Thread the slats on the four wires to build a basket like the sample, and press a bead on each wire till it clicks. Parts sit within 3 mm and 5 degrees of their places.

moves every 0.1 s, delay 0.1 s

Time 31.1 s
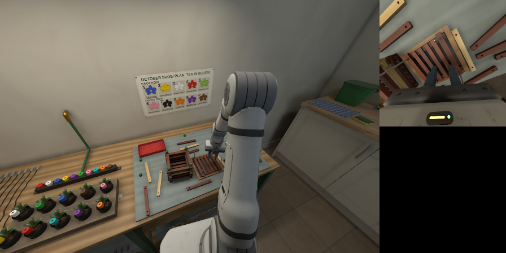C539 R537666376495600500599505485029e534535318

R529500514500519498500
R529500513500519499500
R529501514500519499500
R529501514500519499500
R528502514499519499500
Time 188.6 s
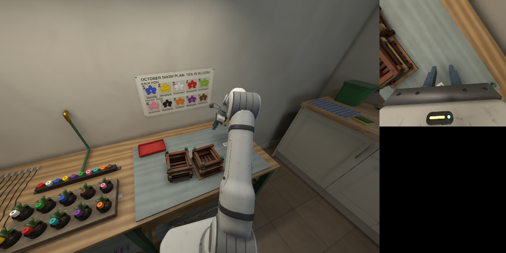C539 R543650433468594508525500597031e545560345

R517508523502519503500
R517508523503519503500
R517508522503519503500
R517507523502519504500
R517508523502519503500
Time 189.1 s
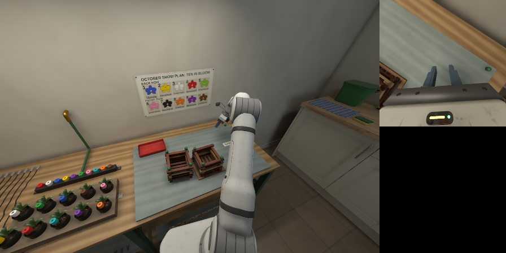C539 R552654445467592523557500582031e550567348

R517508523503519503500
R517508523504519503500
R518508523504519502500
R518508523503519502500
R517508522503519502500
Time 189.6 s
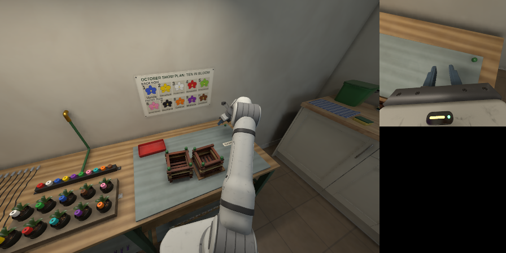C539 R561658456472589536580500561031e552572351

R518509522504519502500
R519509522505519501500
R519509522504519501500
R520511525504518501500
R524514529504518501500
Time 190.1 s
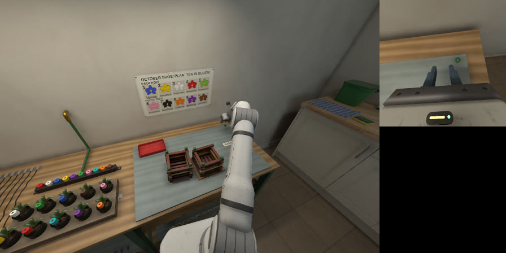C539 R571663469486585551596500526031e555583356

R523517527503514500500
R518517521502508500500
R511512513
hold
R501500501
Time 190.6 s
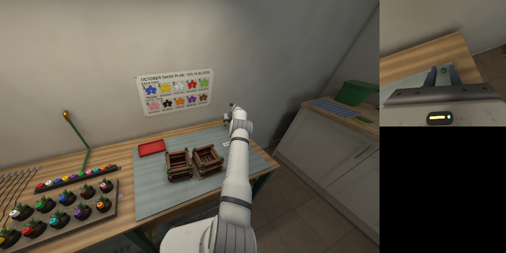C539 R580671480494583555600500510031e557599361

hold
hold
R499507500
R498513499
R498518499
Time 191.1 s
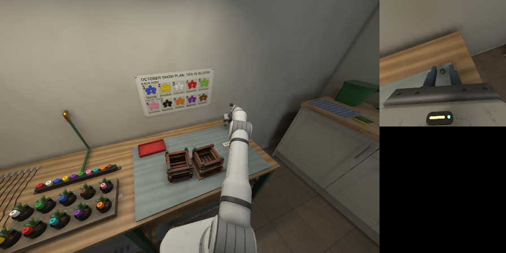C539 R580673480494583555600500510031e557601362

R500517499
R500514499
R500510499
R500505500
R500501500
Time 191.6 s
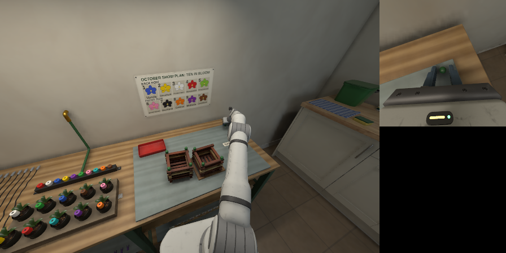C539 R580680480494583555599500510031e557604362

hold
hold
hold
R500500500500500500470
hold
hold
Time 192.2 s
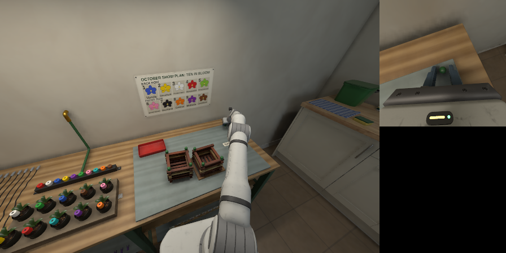C539 R580680480494583555599500510024e557604362

hold
hold
hold
R500498499
R499489497
R496480492
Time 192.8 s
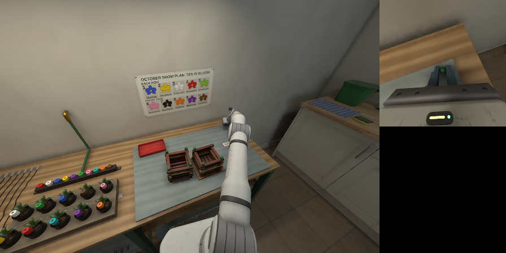C539 R580680479494583555599500510017e557602362

R488475478500496500500
R481475464500492500500
R477476455500489500500
R475478452499487500500
R474479451499485500500
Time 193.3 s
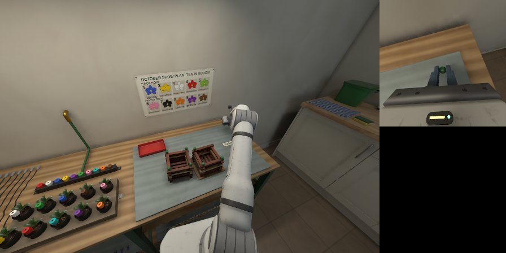C539 R573668467489582556598500519017e554579354

R474479451499485500500
R474480451499485500500
R473481452499485500500
R473481451499485501500
R473481451500485501500
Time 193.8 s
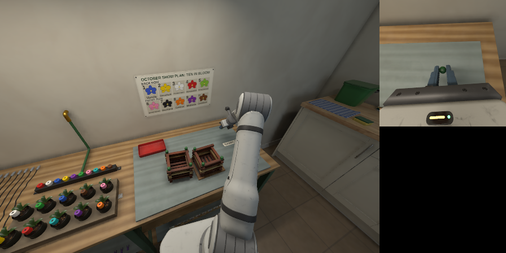C539 R558657438475583550589499546017e549552336

R474481451500485501500
R473482451499485500500
R473483450499485500500
R473484450499485500500
R474486451499487500500
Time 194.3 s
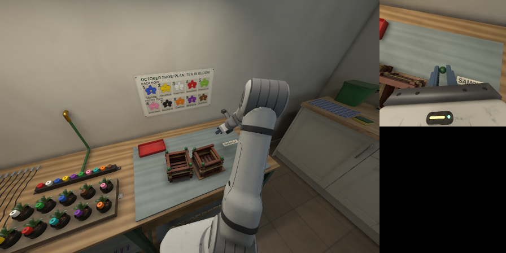C539 R544647412463583542574499568017e544537319

R475490454499489501500
R481497464500493501500
R488503476500496500500
R494504489
hold
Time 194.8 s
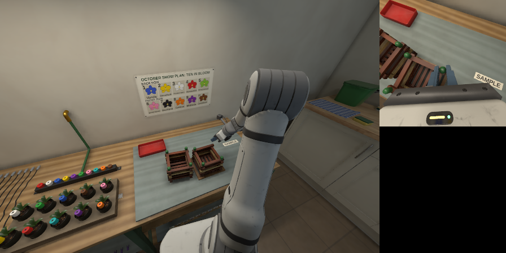C539 R534645393457583536564499577017e540531309

hold
hold
R499504500
R499508500
R499510500
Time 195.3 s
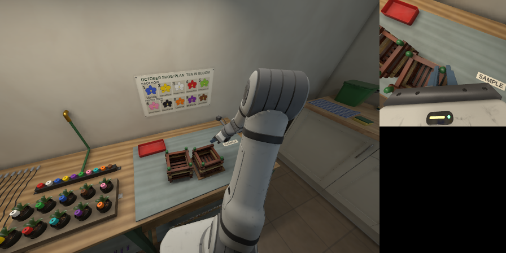C539 R534647393457583536564499577017e540532310

R500510500
R500509500
R500508500
R500508500
R500508500
